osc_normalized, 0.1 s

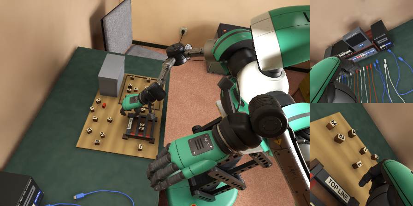R 476 -157 69, -4 -22 -98, 98 -18 -1, 22, tips 15 21 124, 15 72 126, 7 43 70, -10 40 62, -21 39 55. L 437 301 449, 0 0 -100, -100 0 0, 96, tips 15 12 123, 21 -106 124, 4 -106 125, -13 -107 122, -28 -104 102. Base. Camera 583 498 902, -21 -64 -74, -98 18 12

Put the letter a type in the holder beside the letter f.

[0.184, 0.042, 0.000, 0.055, 0.004, 0.180, 0.55, 0.000, 0.000, 0.000, 0.000, 0.000, 0.000, 0.000, 0.000, 0.000, 0.001, -0.002, 0.009, 0.000, 0.000, 0.000, 0.000, 0.000, 0.000, 0.000, 0.000, 0.000, -1.00, 0.000, 0.000, 0.000, 0.000, 0.000, 0.000, 0.000, 0.000, 0.000, 0.000, 0.000, 0.000, 0.000, 0.000, 0.000, 0.000, 0.000, 0.000]
